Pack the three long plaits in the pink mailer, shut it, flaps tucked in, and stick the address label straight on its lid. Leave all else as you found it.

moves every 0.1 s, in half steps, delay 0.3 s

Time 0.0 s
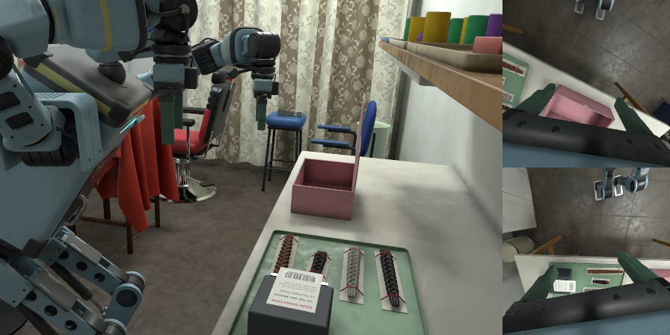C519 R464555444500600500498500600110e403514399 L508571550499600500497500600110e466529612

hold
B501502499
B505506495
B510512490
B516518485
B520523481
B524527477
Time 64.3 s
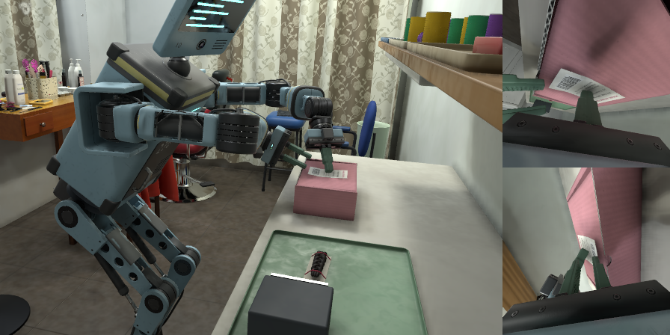C519 R544599555590539479463592509029e493563492 L562606553512575435599499517000e528564660

R468464415507500533500 L473480506
R468462419506500531510 L459490509
R474470434505500525500 L462504510
R482480453505500518500 L472512507
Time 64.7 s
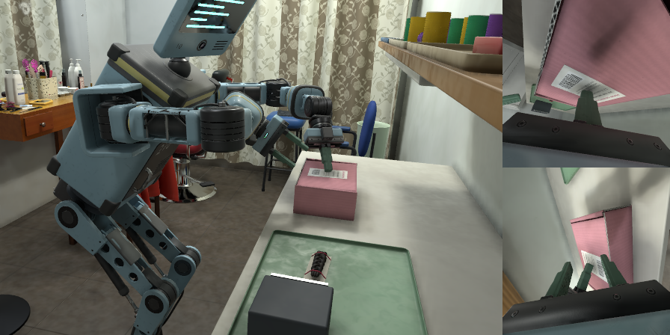C519 R537592540581556481445583513060e483557474 L561604553511576436599500517000e528563660

R492490477503502510500 L484520504e498500508
R498496492 L495524503
L501516502
hold
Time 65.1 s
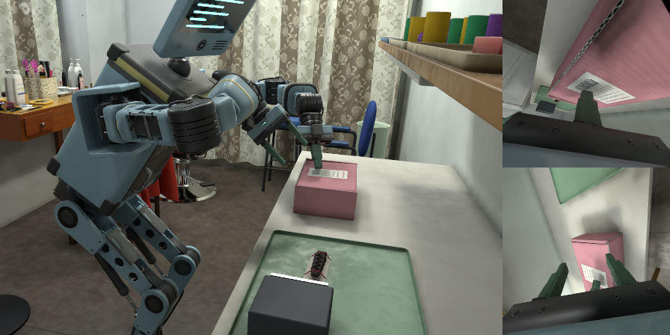C519 R531585525568572485430570517070e470553461 L552605555511576436599500517000e527562664

R503502501
hold
hold
hold
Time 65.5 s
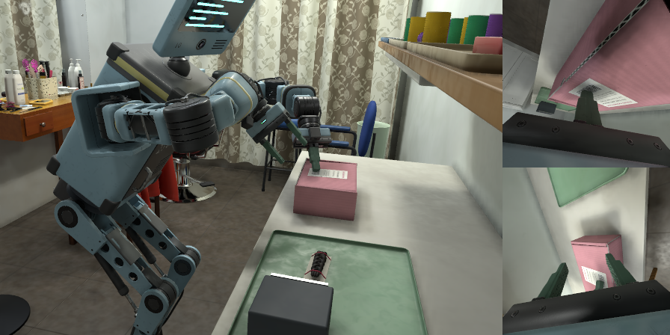C519 R531585525568572484430569517070e470553461 L552606555511575435599500517000e527562664

R502502499
R503502498
hold
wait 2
L501488502
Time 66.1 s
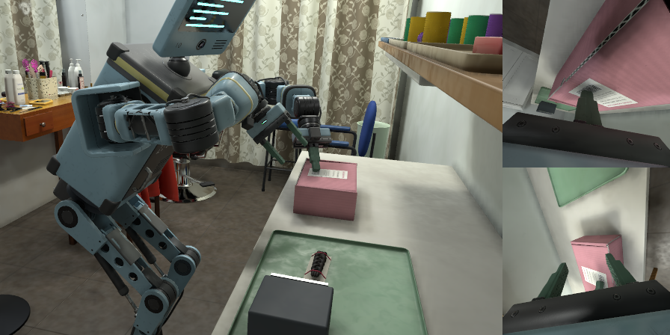C519 R531585525568572484430570517070e471553461 L552606555511575435599500517000e527562664

L501464506503502501513
L504444528
L506446559500500500528
L509456580e477484568
L511466588500500500520e473490570
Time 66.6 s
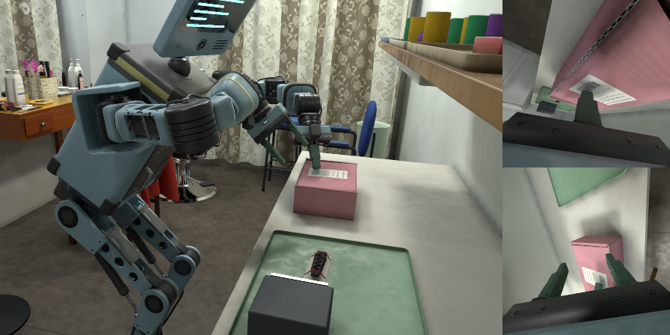C519 R531585525568572484430569517070e471553461 L552603555511576436599500516002e526561665

Re497492499 L510472591e470494568
L509472589501500502519e467500567
L509472589e462498567
L509480585500500500509e465502556
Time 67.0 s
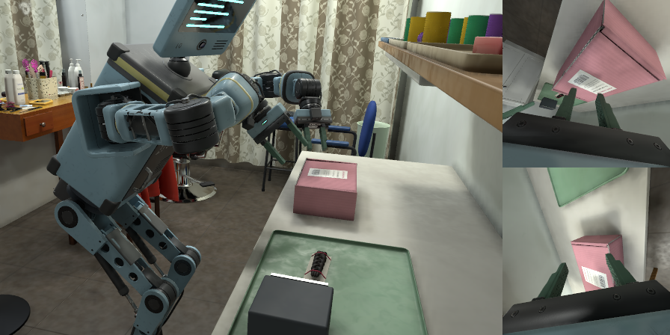C519 R531585525568572484430570517070e471553461 L554593571511576436599499516044e522558678

L508478567e470498545
L506486547
L504492523
hold
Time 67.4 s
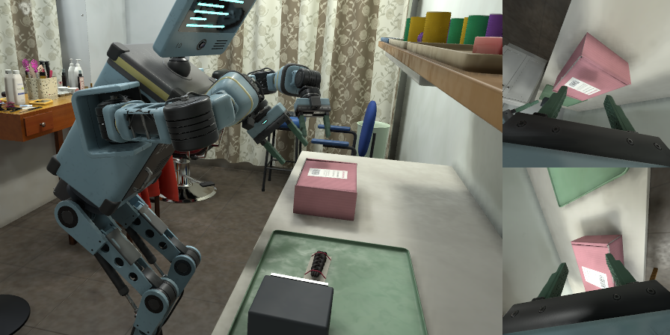C519 R531585525568572484430570517070e470552461 L556587590511576436599500517070e514557692

hold
hold
hold
hold
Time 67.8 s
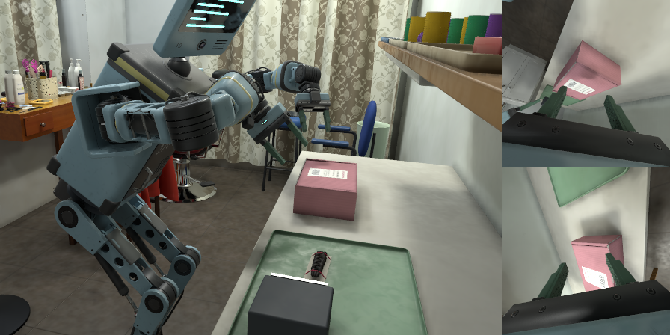C519 R531585525568572484430570517070e470552461 L557585596511576436599500516070e511557696

hold
hold
hold
hold
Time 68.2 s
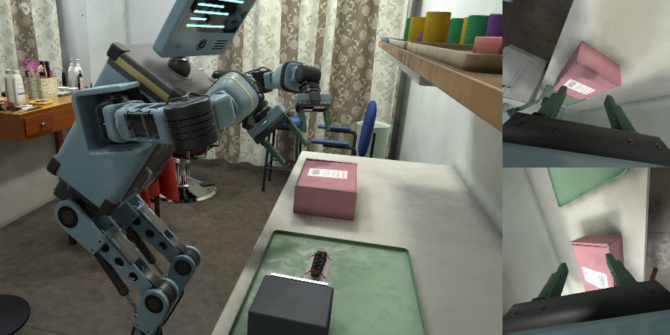C519 R531585525568572484430570517070e470552461 L557585596511576436599500517070e511557696

hold
hold
hold
hold
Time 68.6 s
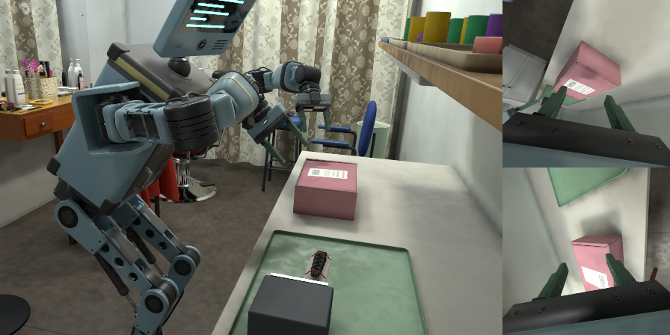C519 R531585525568572484430570517070e470552461 L557585596511576436599500517070e511557695

done
